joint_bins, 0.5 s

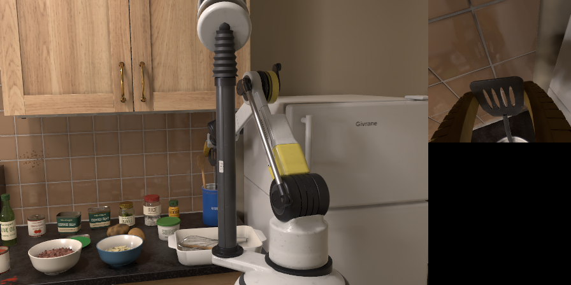R joints -52 42 118 -21 37 -152, 607 643 288, 66 50 -56, 58 -81 -3, 74. Torso joints 230. Camera -989 -427 625, 82 55 -15, 56 -83 -2

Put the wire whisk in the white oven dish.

128 128 132 126 126 130 163 128
